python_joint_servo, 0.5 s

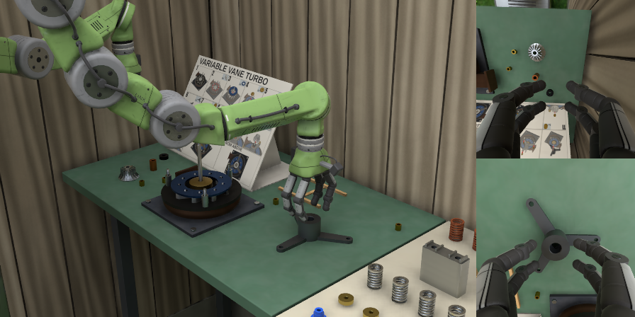R joints 16 22 18 54 142 115 -56, 569 -337 73, 0 0 -100, -100 -4 0, 54, tips 18 -35 147, 18 35 147, -18 35 146, -18 -35 146. L joints 14 -20 80 46 131 134 28, 480 296 186, 0 0 -100, -2 100 0, 29, tips 19 23 147, 18 -22 147, -18 -23 146, -18 23 147. Torso joints 836. Base. Camera -370 -1286 773, 56 72 -40, 78 -62 -3
right.servo_j([0.280, 0.386, 0.307, 0.950, 2.478, 2.009, -0.984])
right.gripper.move(0.054)
right.move_thumb(0.018, -0.035, 0.147)
right.move_index(0.018, 0.035, 0.147)
right.move_middle(-0.018, 0.035, 0.146)
right.move_ring(-0.018, -0.035, 0.146)
left.servo_j([0.242, -0.356, 1.400, 0.800, 2.280, 2.330, 0.484])
left.gripper.move(0.029)
left.move_thumb(0.019, 0.023, 0.147)
left.move_index(0.018, -0.022, 0.147)
left.move_middle(-0.018, -0.023, 0.146)
left.move_ring(-0.018, 0.023, 0.147)
torso.move(0.836)
base.move(0.000, 0.000, 0.000)

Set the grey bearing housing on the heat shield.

right.servo_j([0.279, 0.419, 0.243, 0.906, 2.532, 1.904, -0.930])
left.move_index(0.018, -0.023, 0.147)
left.move_ring(-0.018, 0.023, 0.146)
